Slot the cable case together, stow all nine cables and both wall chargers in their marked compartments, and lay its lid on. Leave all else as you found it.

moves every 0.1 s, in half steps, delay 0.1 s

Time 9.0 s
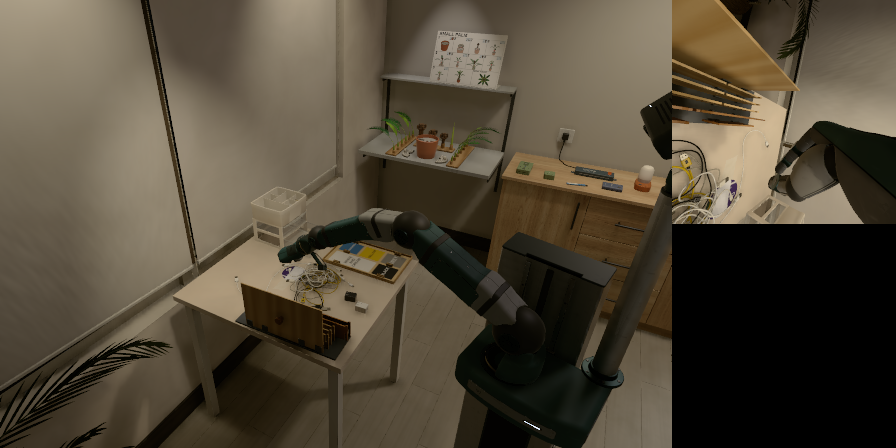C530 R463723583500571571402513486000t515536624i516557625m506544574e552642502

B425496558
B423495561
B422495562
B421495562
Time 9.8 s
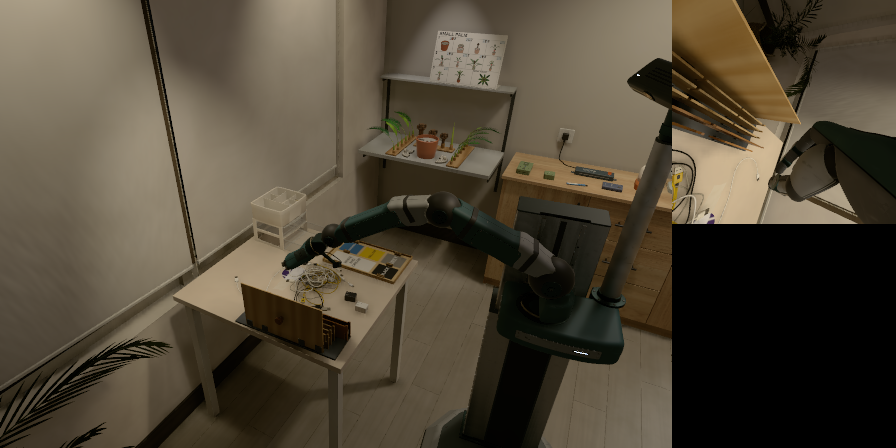C530 R464723575475571566413513453000t515536624i516557625m506544574e576642531

B423495560
B424495559
B426496558
B428496556
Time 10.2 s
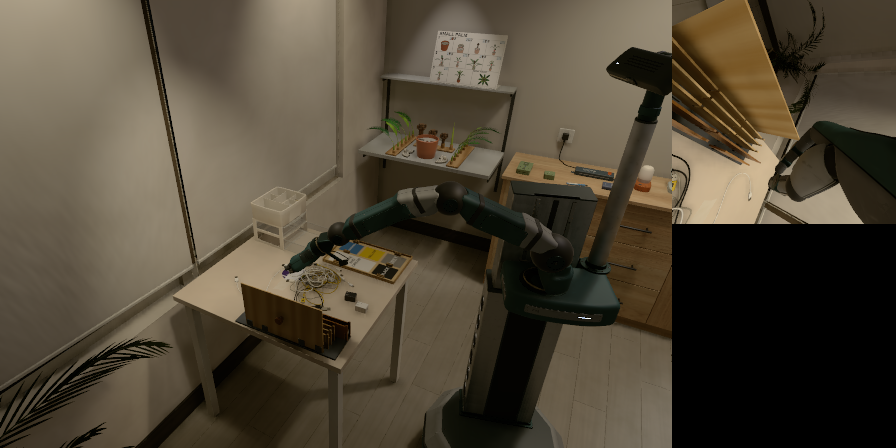C530 R466723571464571560422513438000t515536624i516557625m506544574e584642547

B430496554
B432496553
B435497549
B439497546
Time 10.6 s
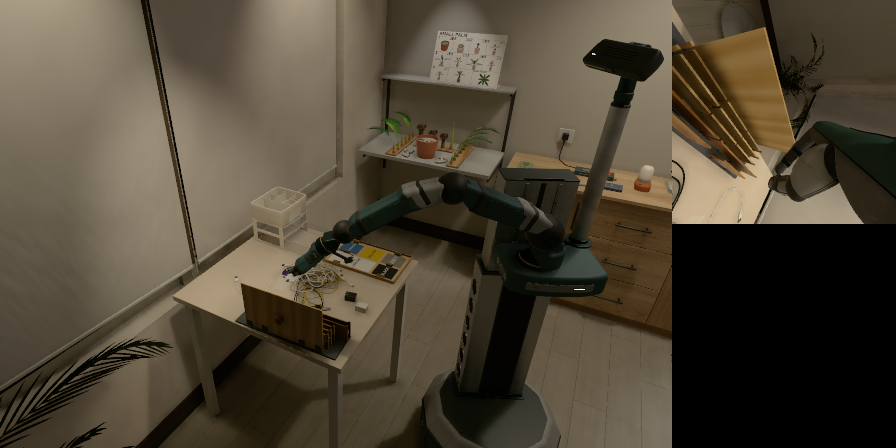C530 R468723568455571554433513427000t515536624i516557625m506544574e589642563

B442497544
B445497542
B450498537
B454498534
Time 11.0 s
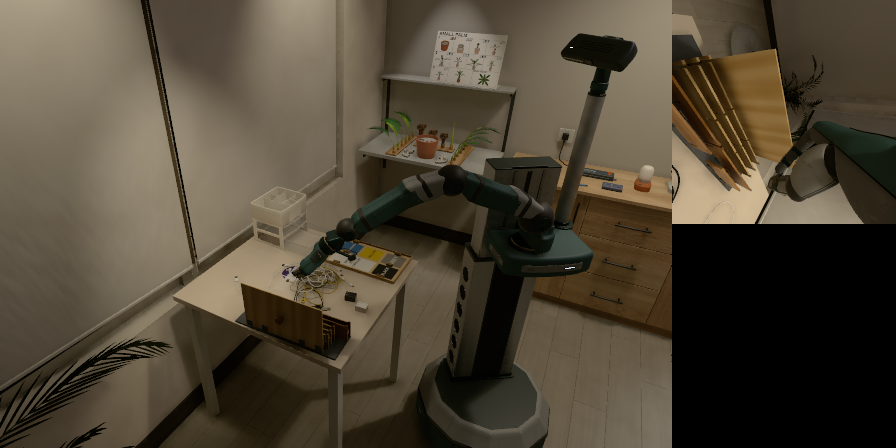C530 R471723566448571548443513419000t515536624i516557625m506544574e590642576

R500500500 B458498531
B462499527
B467499522
B472499519
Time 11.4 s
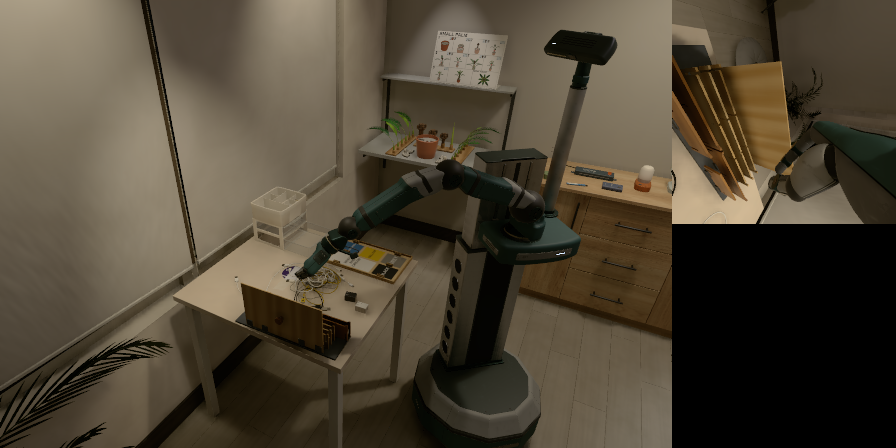C530 R472723565444571543450513415000t515536624i516557625m506544574e591642584

R499500497 B477499516
R499500502 B482500511
B487500507
B492500505
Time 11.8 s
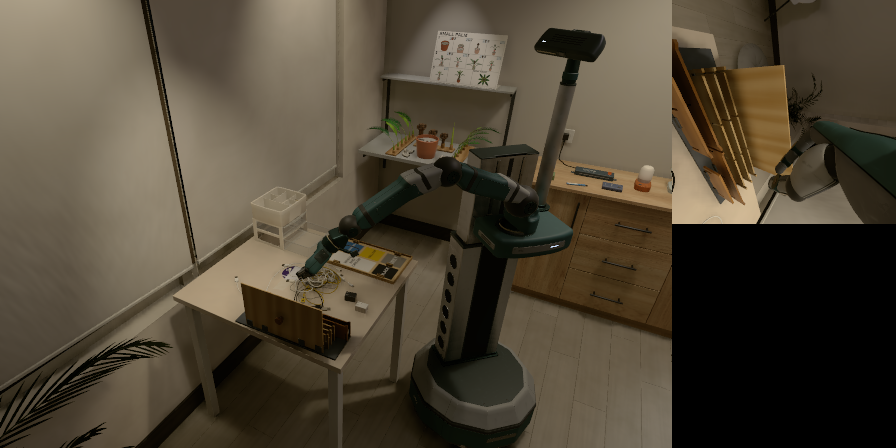C530 R472723565443571541454513412000t515536624i516557625m506544574e590642590

hold
hold
B500500500
R500504500
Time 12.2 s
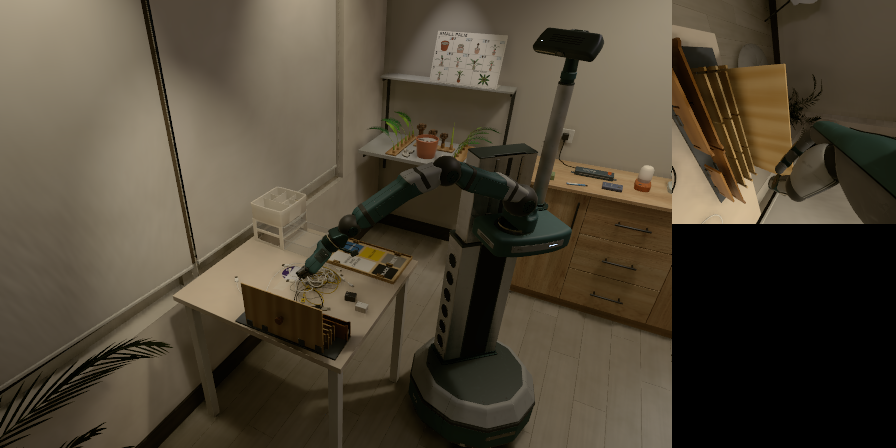C530 R472723566442571541454513412000t515536624i516557625m506544574e590642592

R499518502e500518500
R500536500e500534500
R501550498e498546499
R501548498e498544499
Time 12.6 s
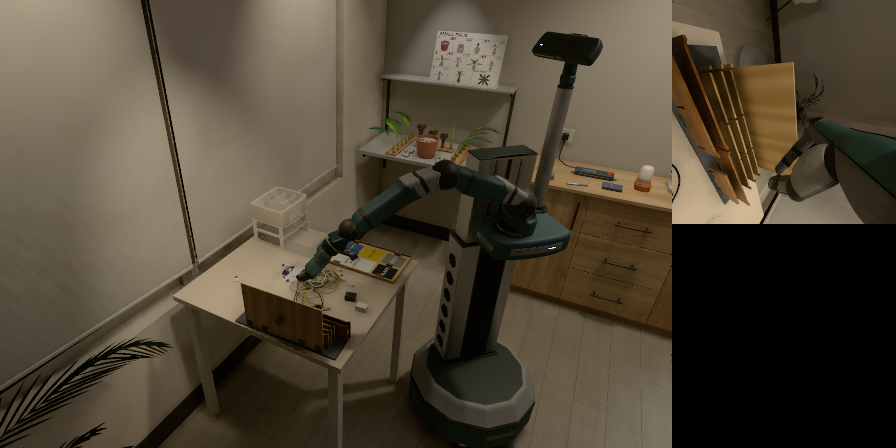C530 R472730566442571541454513412000t515536624i516557625m506544574e590648592

R500546500e500544500
R500542500e500542500
R501538503e502540501
R502538501e502540501
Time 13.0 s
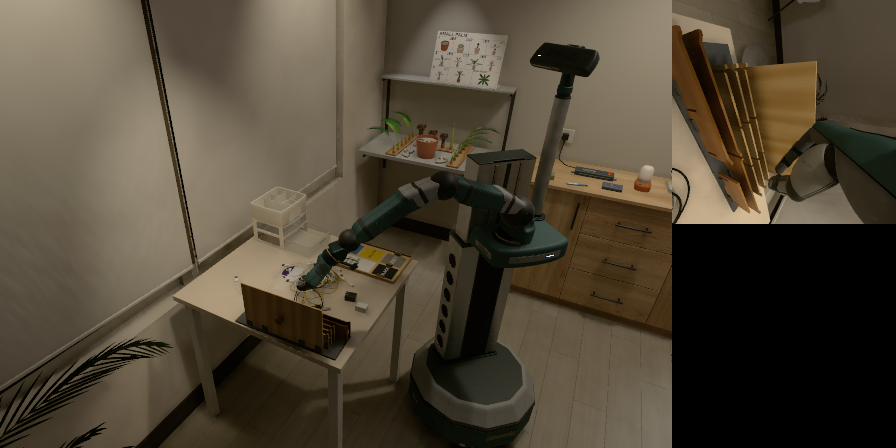C530 R472738566442571541454513412000t515536624i516557625m506544574e589654591

R500534500e502540501
R500520500e502526501
R500504500
hold
